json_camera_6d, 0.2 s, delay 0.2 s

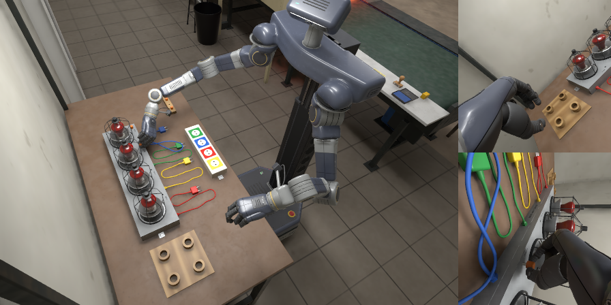R -419 -39 1342, -66 69 31, 48 70 -53, 3, tips 15 34 124, 16 58 125, 7 45 63, -10 43 56, -22 42 51. L 25 210 910, -39 62 68, 90 10 43, 25, tips 15 -27 125, 24 -66 125, 6 -67 125, -10 -40 66, -21 -39 59. Base. Camera 1117, 6 -62 -78
{"right": {"position": [-0.419, -0.039, 1.342], "rotation": [0.577, 0.197, 0.793, 0.483, 0.700, -0.526], "gripper": 0.003, "thumb": [0.015, 0.034, 0.124], "index": [0.016, 0.058, 0.125], "middle": [0.007, 0.045, 0.063], "ring": [-0.010, 0.043, 0.056], "little": [-0.022, 0.042, 0.051]}, "left": {"position": [0.025, 0.210, 0.910], "rotation": [-0.204, -0.775, 0.598, 0.897, 0.096, 0.432], "gripper": 0.025, "thumb": [0.015, -0.027, 0.125], "index": [0.024, -0.066, 0.125], "middle": [0.006, -0.067, 0.125], "ring": [-0.010, -0.040, 0.066], "little": [-0.021, -0.039, 0.059]}, "base": [0.000, 0.000, 0.000]}

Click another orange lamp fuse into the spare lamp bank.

{"right": {"position": [-0.419, -0.038, 1.343], "rotation": [0.578, 0.196, 0.792, 0.483, 0.701, -0.525], "gripper": 0.004, "thumb": [0.014, 0.032, 0.124], "index": [0.016, 0.059, 0.125], "middle": [0.007, 0.045, 0.063], "ring": [-0.011, 0.044, 0.055], "little": [-0.022, 0.042, 0.051]}, "left": {"position": [0.025, 0.211, 0.910], "rotation": [-0.204, -0.775, 0.598, 0.897, 0.096, 0.431], "gripper": 0.025, "thumb": [0.015, -0.027, 0.125], "index": [0.024, -0.066, 0.125], "middle": [0.006, -0.067, 0.125], "ring": [-0.010, -0.040, 0.065], "little": [-0.020, -0.039, 0.059]}, "base": [0.000, 0.000, 0.000]}
